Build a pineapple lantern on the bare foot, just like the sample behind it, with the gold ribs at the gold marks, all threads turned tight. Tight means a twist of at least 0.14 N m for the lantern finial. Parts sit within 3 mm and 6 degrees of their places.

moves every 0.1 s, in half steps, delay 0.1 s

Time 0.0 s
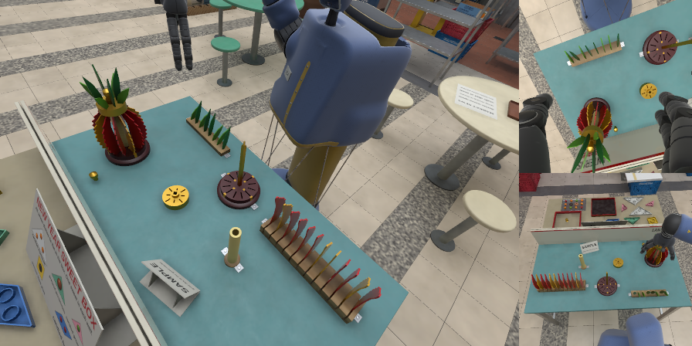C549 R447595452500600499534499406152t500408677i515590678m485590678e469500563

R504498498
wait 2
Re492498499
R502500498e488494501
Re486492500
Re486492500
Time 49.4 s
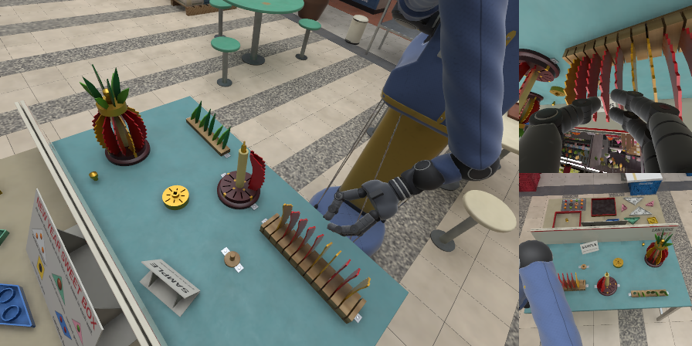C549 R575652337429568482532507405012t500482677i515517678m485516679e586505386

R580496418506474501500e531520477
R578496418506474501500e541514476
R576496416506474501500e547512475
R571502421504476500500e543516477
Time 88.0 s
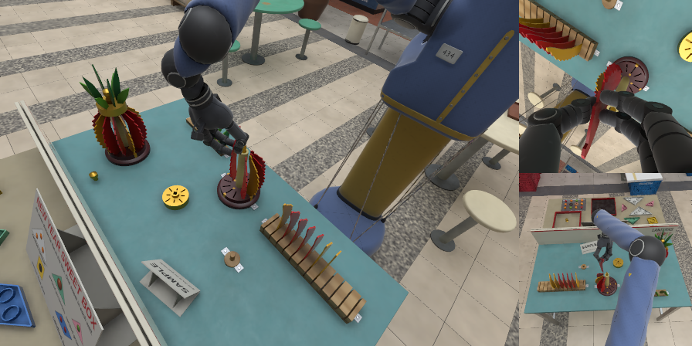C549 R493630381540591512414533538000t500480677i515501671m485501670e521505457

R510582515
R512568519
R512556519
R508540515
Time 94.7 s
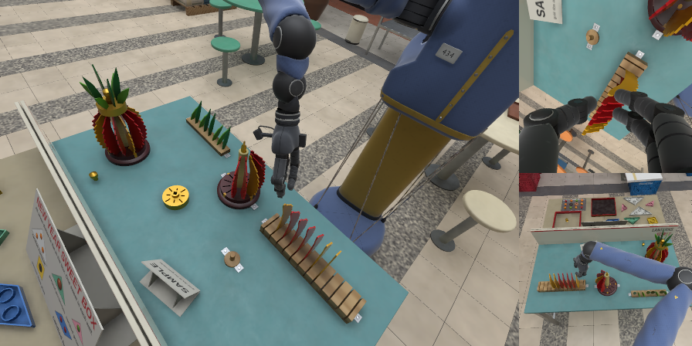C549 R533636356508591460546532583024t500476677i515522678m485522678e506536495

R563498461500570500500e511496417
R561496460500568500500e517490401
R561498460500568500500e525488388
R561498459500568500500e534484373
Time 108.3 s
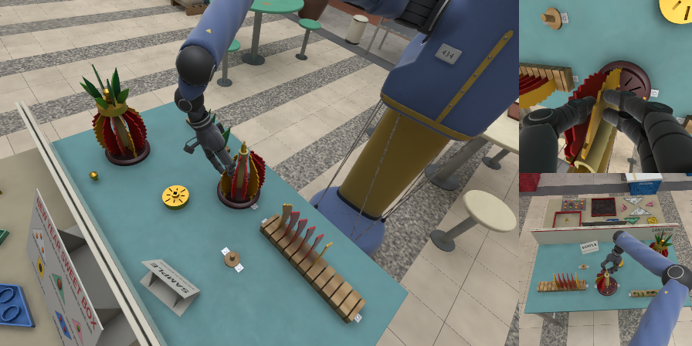C549 R490662391540591490444533576008t500476676i515506675m485506675e506537490

R495452493
R495436491
R497428494502500500500i500506501m500506501
R500406496502502500500
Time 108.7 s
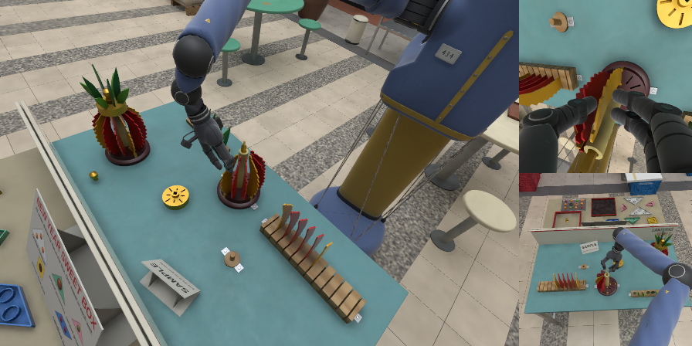C549 R488654390540591490444533576022t500476676i515520678m485520678e506533490

R511390495502510498500
R536408484507532495500
R562438469509556489500
R573468460510568487500
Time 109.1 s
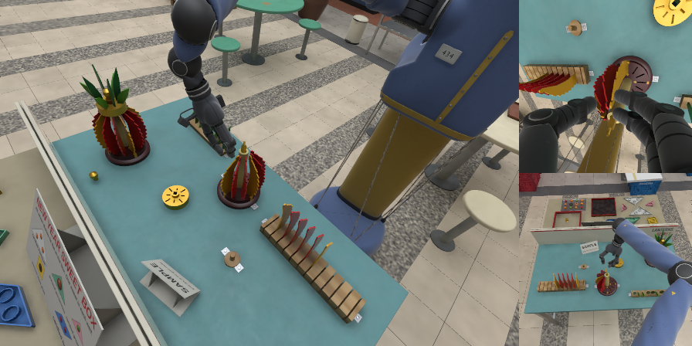C549 R491634388540591487453532582024t500476676i515522678m485522678e508525495

R573486460508570485500
R575498460506570485500e492550553
R575500460504570482500
R577496460500570482500
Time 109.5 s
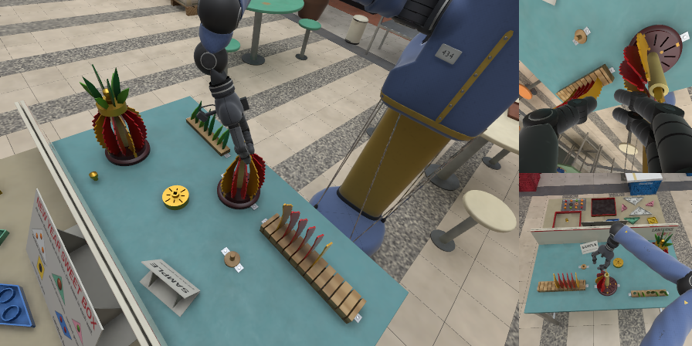C549 R508630378538588471508528596024t500476676i515522678m485522678e505536509

R581498461498572484500
R581498459494576483500
R583500457492578483500e499550544
R587500457490578483500e501542524
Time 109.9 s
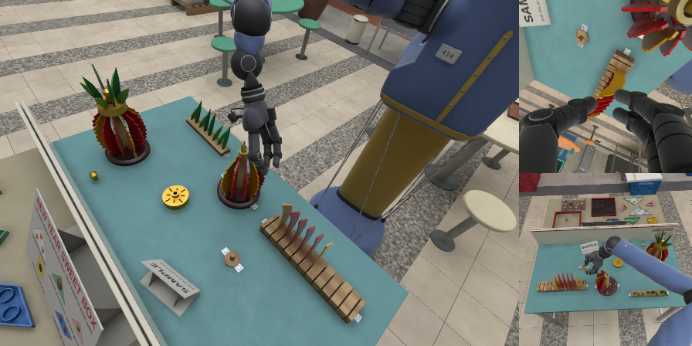C549 R523630369527584452559524577024t500476676i515522678m485522678e505546519

R589498456488578483500e499534508
R590500454485578486500e496532479
R585498455483574488500e495522455
R579502460485566492500e494526431
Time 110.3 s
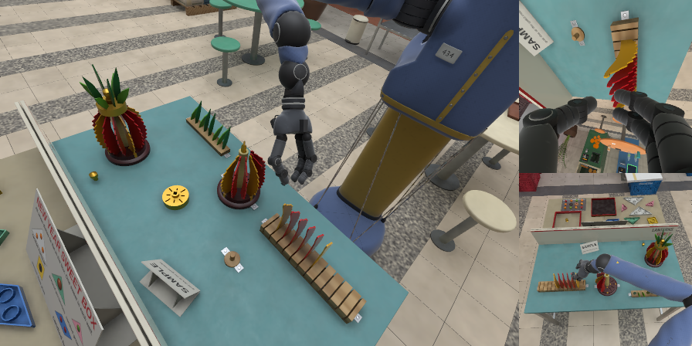C549 R538630360507578438591521537024t500476676i515522678m485522678e505550517

R570504466487558494500e498530413
R564498467486554496500e502512392
R558500470488548497500e507502382
R549500475492540499500
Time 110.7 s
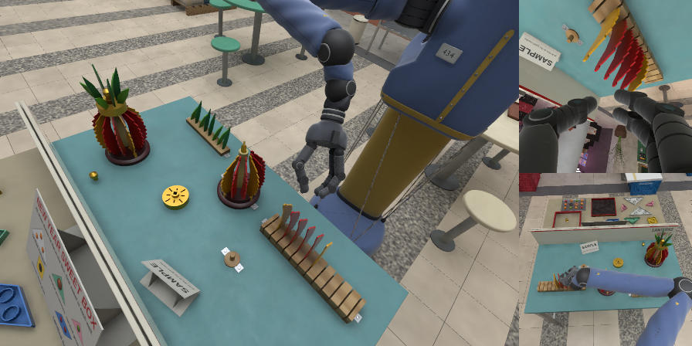C549 R553631351479571433598517487024t500476676i515522678m485522678e505553491

R541498478494534501500
R540500480494532501500
R541500478494534501500
R538502480496532504500e549460349
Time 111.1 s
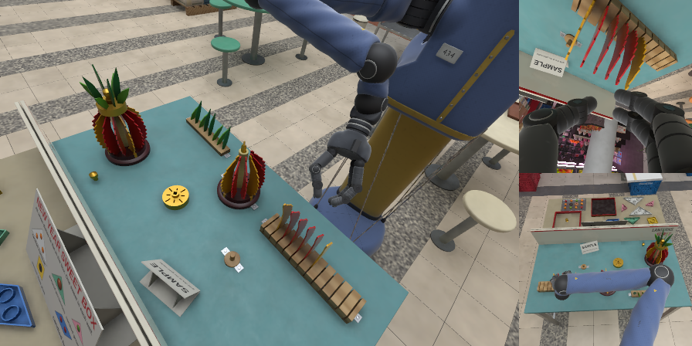C549 R561630347464567436592514463024t500476676i515522678m485522678e510549464

R532500481498526504500e553448365
R532500483498522504500e562414378
R527502489498522504500e578384378
R523496489498522504500e591364383
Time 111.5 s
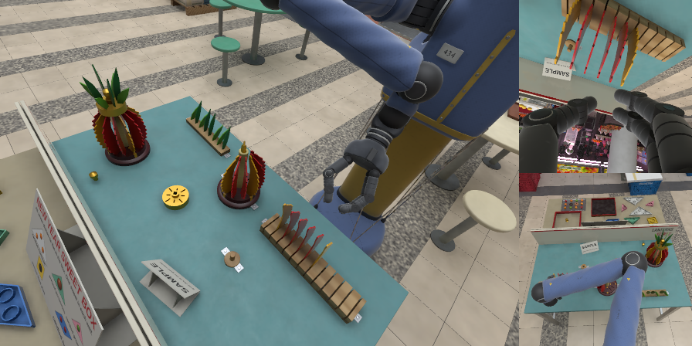C549 R566631343453565440585513448024t500476676i515522678m485522678e519538444

R523500489500522502500e601382390
R523500489500522502500e606402399
R523500489500522502500e605420409
R521502488500522502500e606436417
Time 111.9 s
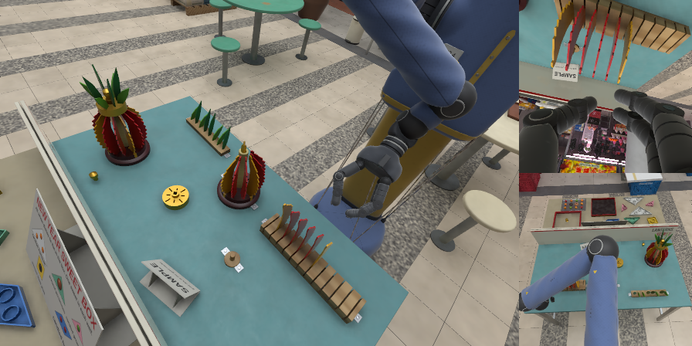C549 R571631340442562446574512434024t500476676i515522678m485522678e546509415

R523512489500522502500e610452418
R528526487498524504500e619476409
R530536483498526504500e621496409
R530538483498526504500e616508418
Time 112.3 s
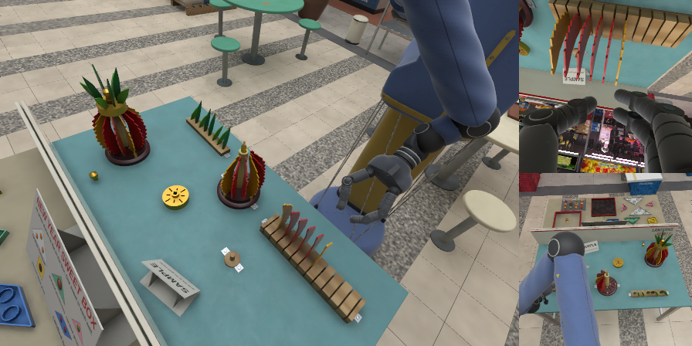C549 R576635338433559455563512423024t500476676i515522678m485522678e571502397

R524552487498520504500e611514428
R511578493e585534441
R497586494e537554460
R485574488e498560478
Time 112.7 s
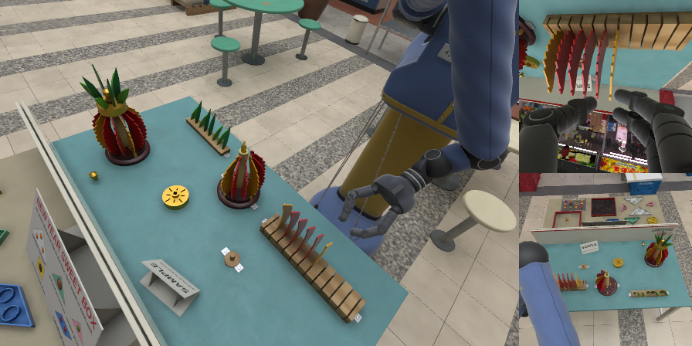C549 R579649335427557462553512416024t500476676i515522678m485522678e589509383

R483546488e485542492
R494520495
hold
hold
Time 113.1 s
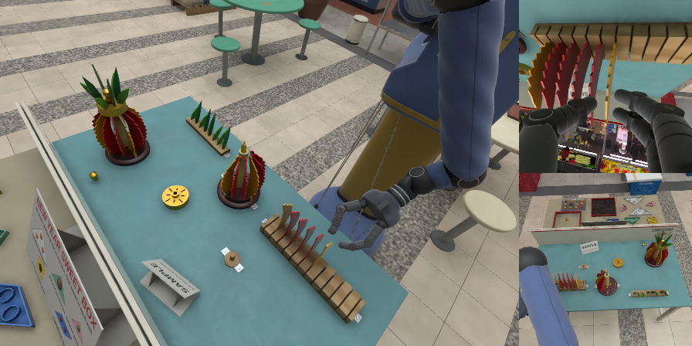C549 R576657333427557462553512416024t500476676i515522678m485522678e589514382

hold
hold
hold
hold
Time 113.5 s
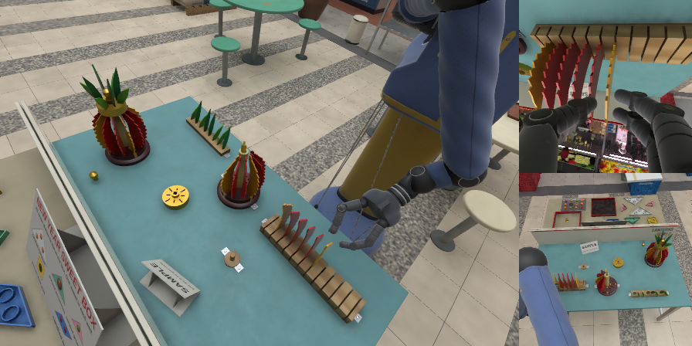C549 R576657333428557462553511416024t500476676i515522678m485522678e588514382

R502498500
R502498502
hold
hold
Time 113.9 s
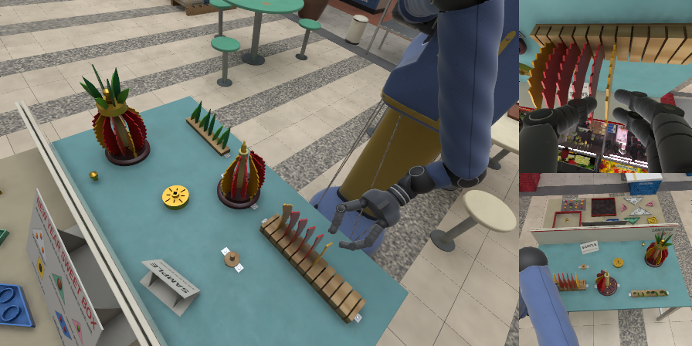C549 R576657333428558462553512416024t500476676i515522678m485522678e588514382

R502498500
hold
R500500500t500504500i500496500m500496500
R495506493t500505500i500495500m500495500
R487510487i500495500m500495500
R486512484i500498499m500498499
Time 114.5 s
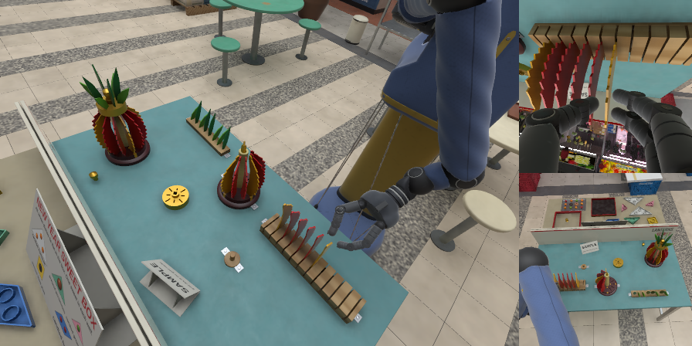C549 R574659331428557462553512416016t500480676i515518678m485518678e587515382

R489510487t500505498i500496498m500496498
R491508491t500501500i500498500m500498500
R493506491500500500500t500504499i500497500m500497500
R496504496t500505498i500495499m500495499
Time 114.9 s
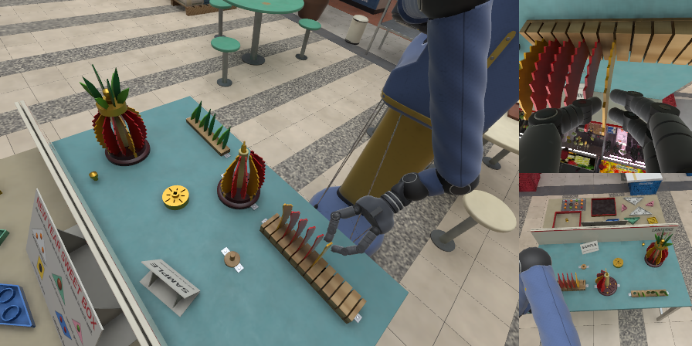C549 R571661329428558462553512416010t500483676i515515678m485515678e585518382

Rt500499501i500501501m500501501
R502498500
Ri500504501
Ri500502500m500502500
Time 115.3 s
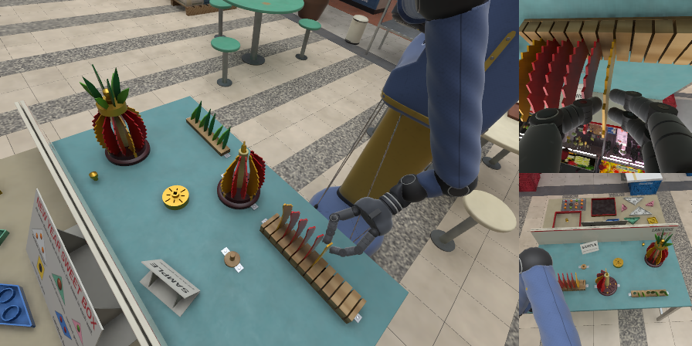C549 R571662329428558462553512416010t500483676i515515678m485515678e585518383

Rt500502500i500497500m500497500
Rt500505500i500495500m500494500
Rt500505500m500495500
Rt500505500i500495500m500494500
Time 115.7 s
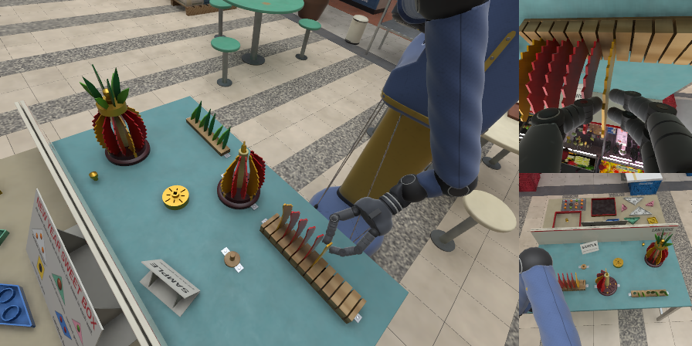C549 R571662329428558462553512416006t500485677i515513678m485513678e585518383

Rt500501500i500495500m500498500
R500488504493488493500t500502499i500499499m500498499e472480521
R497480508485474486500t500506497i500497498m500495497e428458552
R495468509484470484500t500511495i500494497m500492496e391460578
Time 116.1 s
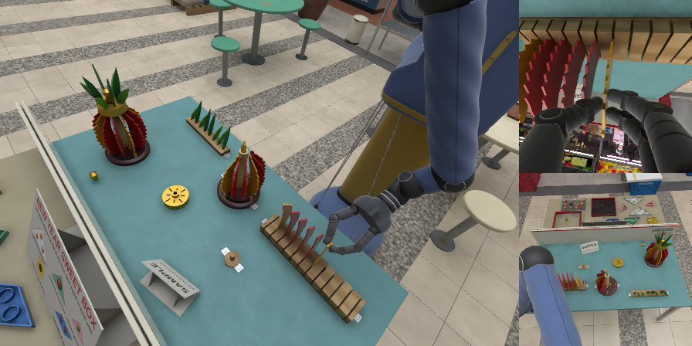C549 R571660329434559453561506421002t500487677i515511678m485511678e579513387

R497460510485472486500t500512495i500492497m500491496e383466590
R497440506491482489500e391468593
R502420502497492492500i500492497e399472593
R504398498507498489500e414452599
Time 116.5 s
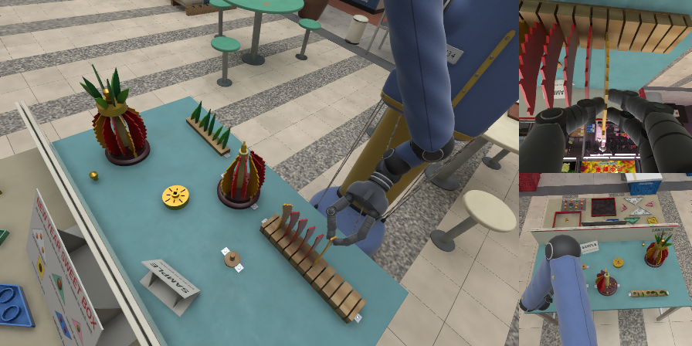C549 R570649330445560442570496429000t500489676i515511678m485510678e558506404

R502380496514500485500i500491496e438422604
R500368496518502482500e458404606
R502368498518502480500e468410603
R502368498518500480500e477418598
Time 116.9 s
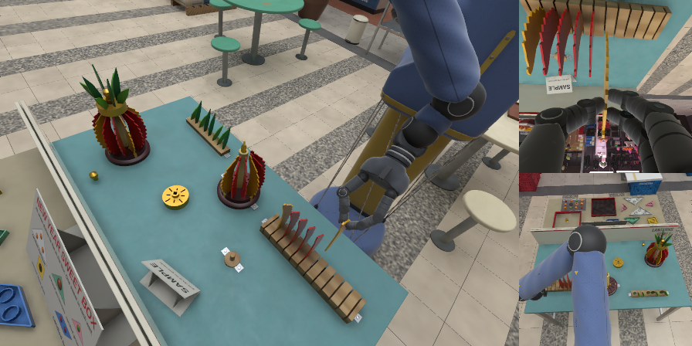C549 R570627330452571449569495428000t500489676i515510678m485510678e551492420

R498370498520500482500e482430591
R486386521518500484500e475444596
R470412551514500485500e464460605
R453444579509500491500e453478612
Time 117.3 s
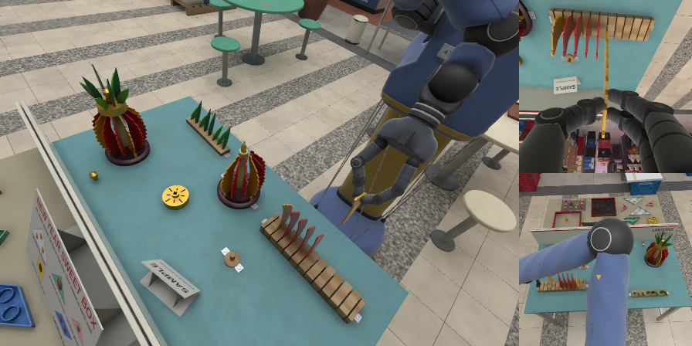C549 R567601335462583459569496427000t500489676i515510678m485510678e545474446

R443476600e447496613
R440494608e445508615
R442498606e447514617
R442498606502500502500e450520621
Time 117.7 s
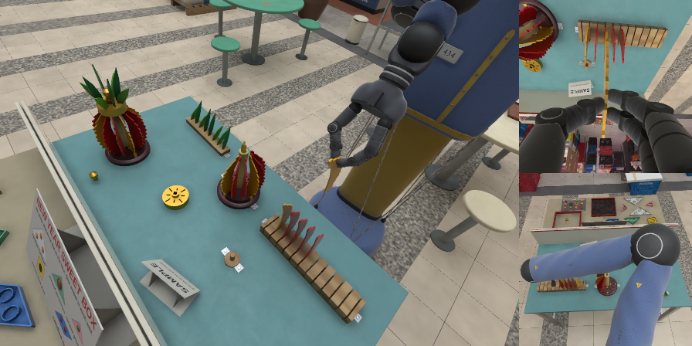C549 R555598354463584460569496427000t500489676i515510678m485510678e537473464

R442496606e456524628
R442498606e459530632
R442496604e464536639
R440498606e470542644
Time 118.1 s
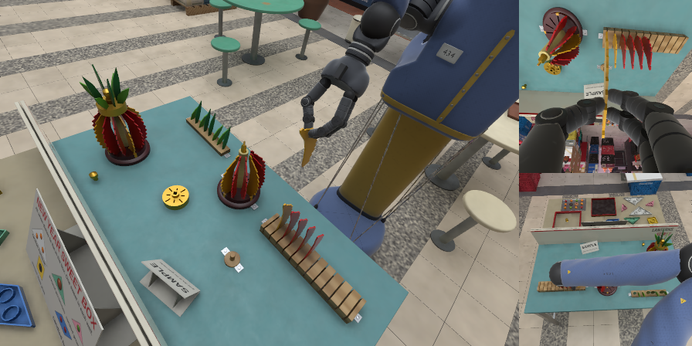C549 R542598377463584460569496428000t500489676i515510678m485510678e528477492

R442496604502500502500e476548644
R442498604e481558649
R444500602e488568648
R449514593498500504500e490580640
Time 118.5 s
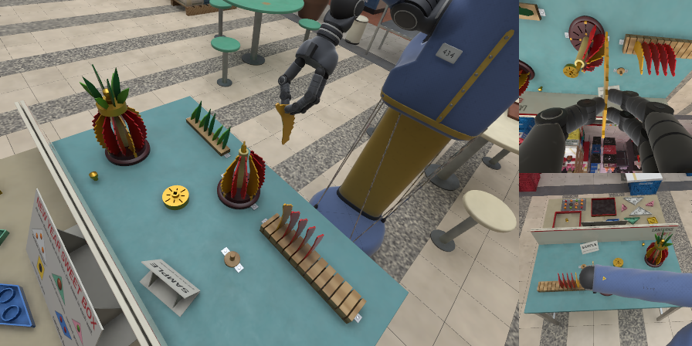C549 R527598403463584460569497428000t500489676i515510678m485510678e522490531

R457540582493500509500
R472570555488500515500
R491594525484500518500e479602548
R504600504482500520500e477596526
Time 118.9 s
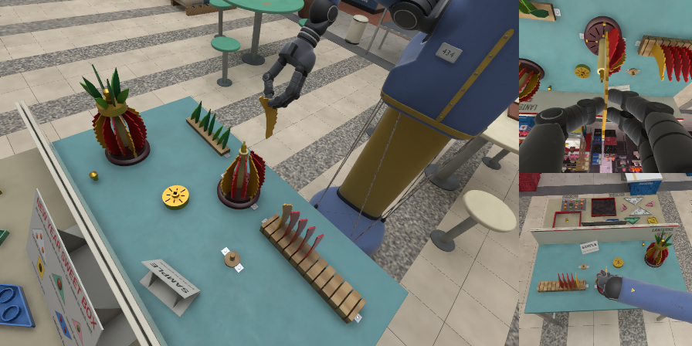C549 R520612415456577454570497429000t500489676i515510678m485510678e519510549

R508588499482500518500e481596526
R508578501484500516500e488602539
R506570503484500514500e495602548
R504560500487500513500
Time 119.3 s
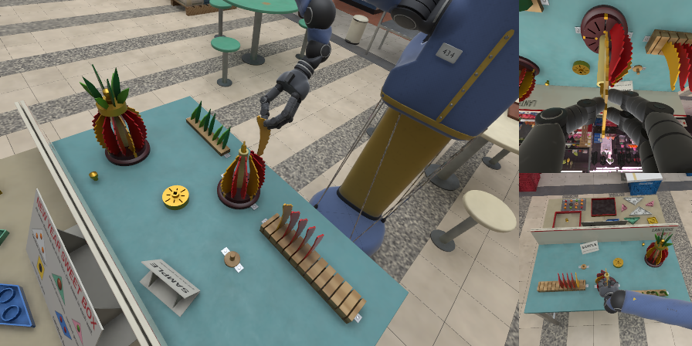C549 R520631415447566446570498429000t500489676i515510678m485510678e515527552

R502554498489498511500
R499558494491498509500
R493562489491498505500e504572533
R490560485494498503500e500558514
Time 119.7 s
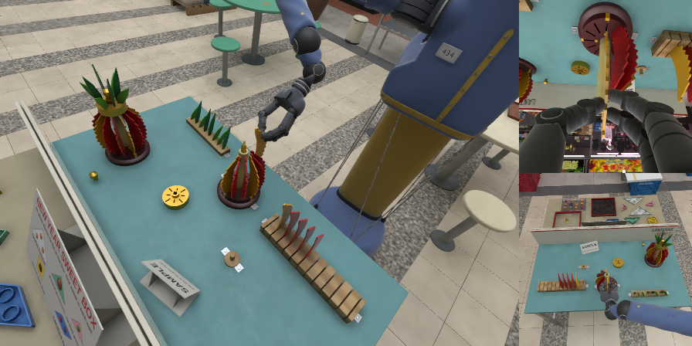C549 R519642415444560443570498429000t500489676i515510678m485510678e515540556

R488552483e497558506
R491538487e501550510
Re504528515
hold
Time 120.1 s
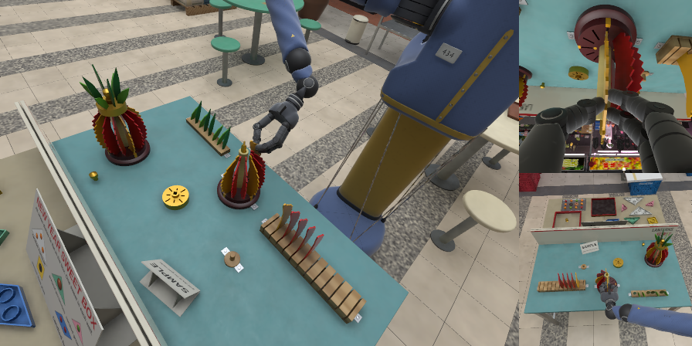C549 R516653412443558442571498429000t500489676i515510678m485510678e514550556

R504496498
hold
hold
hold
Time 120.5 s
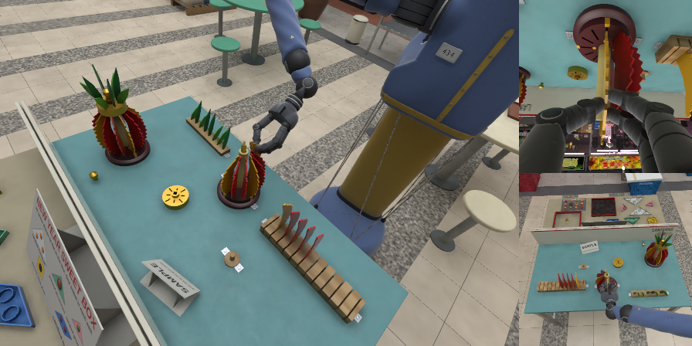C549 R516653412444558441571498430000t500489676i515510678m485510678e514550556

hold
hold
R504494498
R504494496
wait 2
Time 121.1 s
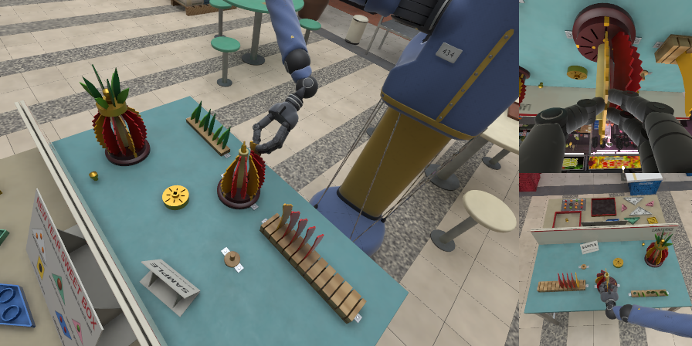C549 R516652412444558441571498430000t500489676i515510678m485510678e514550556

hold
R504502502500502500500e501510506
R504506504e503516510
R502506502e506518515
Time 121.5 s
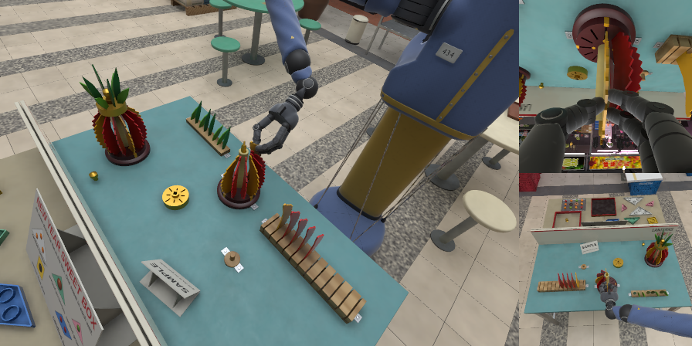C549 R516653412443558441571498429000t500489676i515510678m485510678e514552556

R502504500e506518515
Re504516515
R504500500t500509497i500491496e508518515
R504502500e508520515
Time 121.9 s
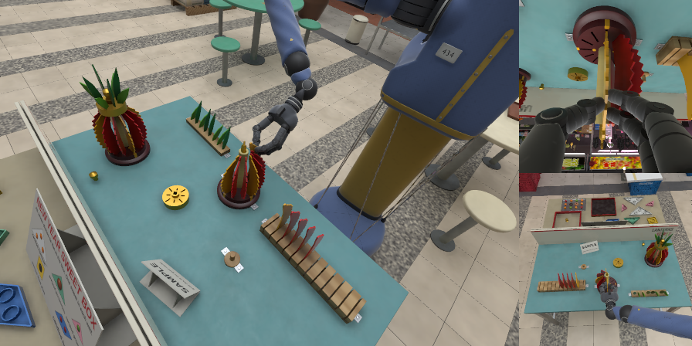C549 R516654412443558441571498429000t500489676i515510678m485510678e514554557

R504502500e504514515
R504502500e505512513
R502504500e507516511
R502504500
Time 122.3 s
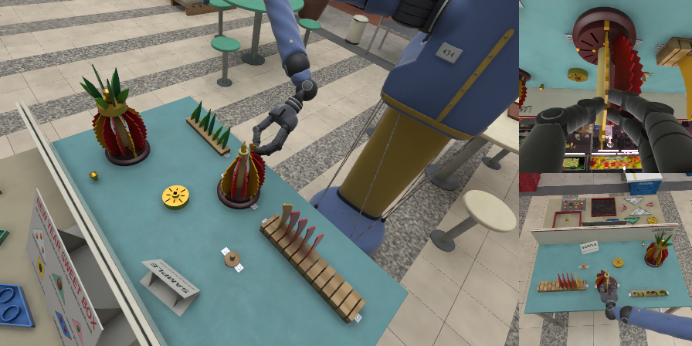C549 R516655412443558441571497429000t500489676i515510678m485510678e515557559

hold
hold
R502494500
R504488500e509506513
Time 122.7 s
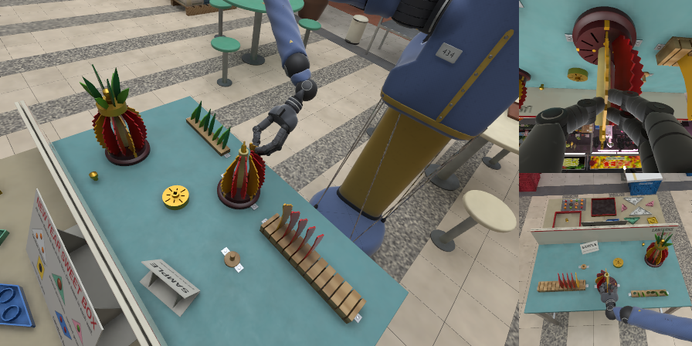C549 R516655412443557441571497429000t500489676i515510678m485510678e515558559

R504488498
R504492500
hold
hold
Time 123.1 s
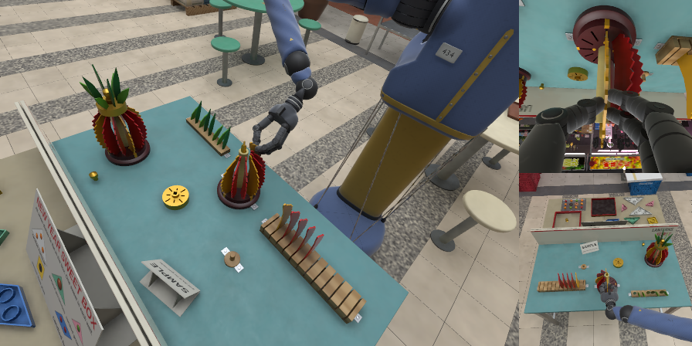C549 R516654412443558441571497429000t500489676i515510678m485510678e516559561

hold
R502498500500502500500
R502500500
R502502498500502500500
R502502498
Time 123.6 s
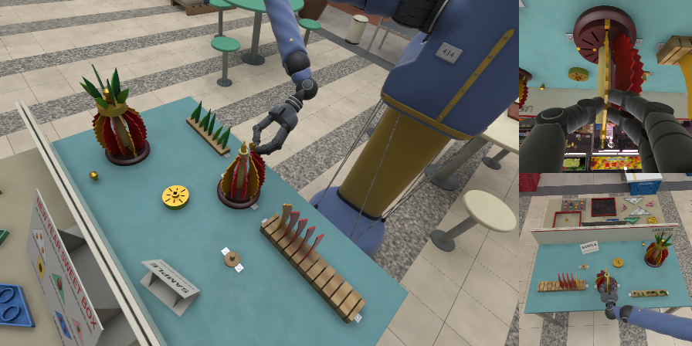C549 R516654412443558442570497428000t500489676i515510678m485510678e516559560

hold
R504500500
R504502500
R504504500
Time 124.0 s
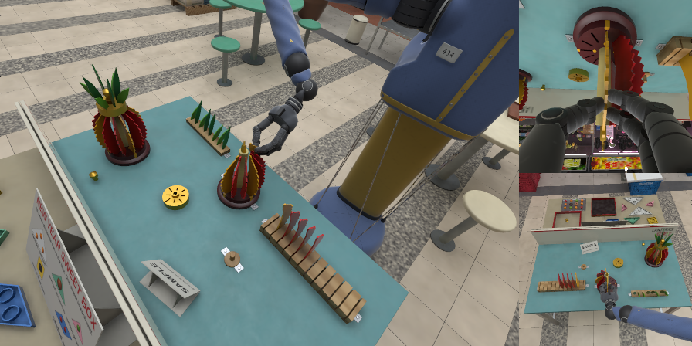C549 R516655412443558442570497428000t500489676i515510678m485510678e515559559

hold
hold
hold
R502502498
R502508498e502510504
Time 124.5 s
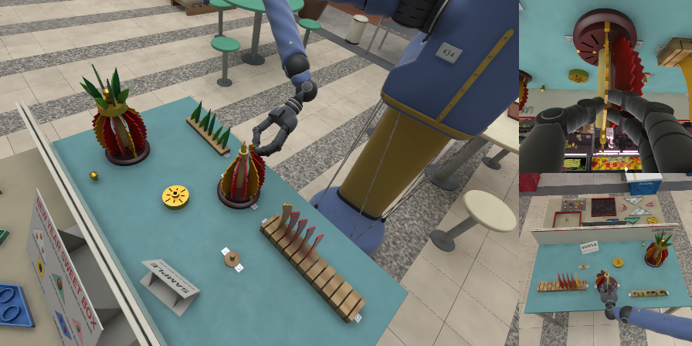C549 R516656412443558442570497428000t500489676i515510678m485510678e515560559

R502512498e503516506
R502512498502500500500e504518504
R502508500
R502508500
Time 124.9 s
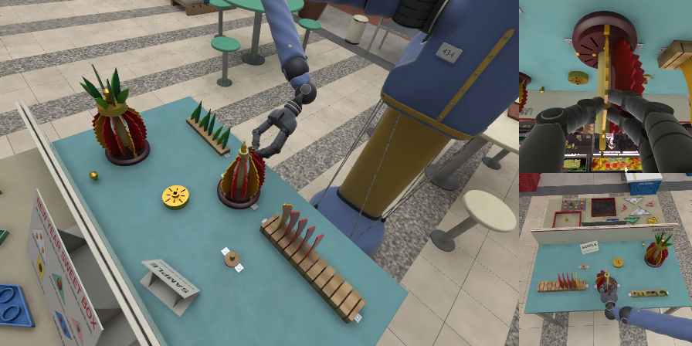C549 R516659412443558442570498428000t500489676i515510678m485510678e515562559

hold
hold
hold
hold
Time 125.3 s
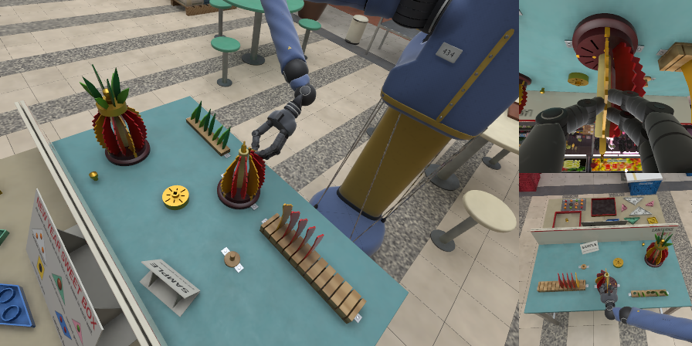C549 R516660412443558443570498428000t500489676i515510678m485510678e515563559

hold
Rt500495500i500504500m500504500
Rt500496499
Rt500496499
Rt500496500i500504500m500504500
Rt500498501i500502500m500502500
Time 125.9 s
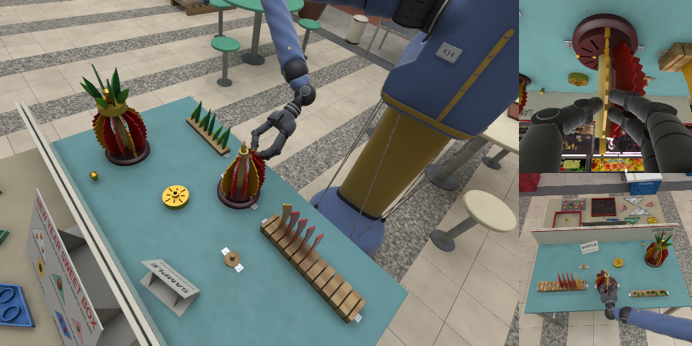C549 R516660412443558443570498428007t500485676i515514678m485514678e515563559

Rt500500501i500501500m500501500
Rm500499500
hold
hold
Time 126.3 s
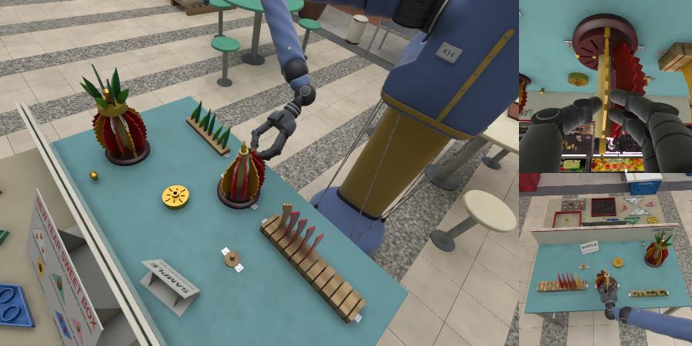C549 R516660412443558443570498428009t500484677i515515677m485515678e515563559

hold
R517484512
R528470521
R530448515
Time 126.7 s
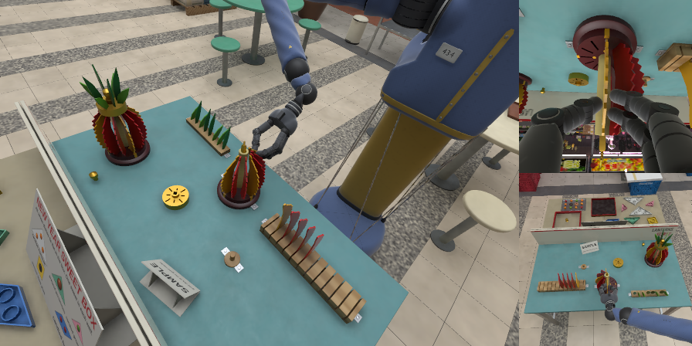C549 R519657414443558443570498428008t500484677i515515677m485514678e517563562

R526434499502500498500
R526450481506502497500e474452443
R524476466509504495500e454436388
R523488458511506495500e452432352
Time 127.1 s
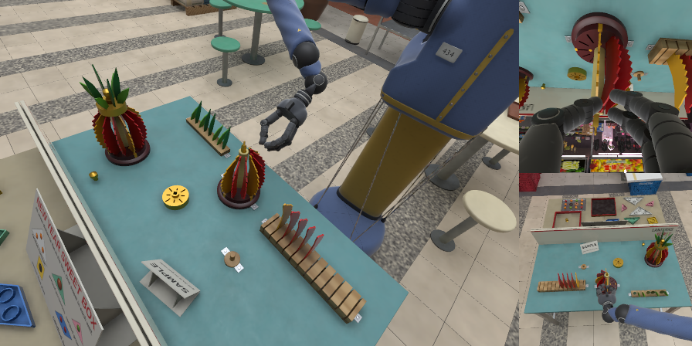C549 R524648411444561444569498428008t500484677i515515677m485514678e512554551

R521488460513506495500e459430343
R523486460513506495500e468432337
R525490460513508495500e480442335
R525492456513508495500e488446334
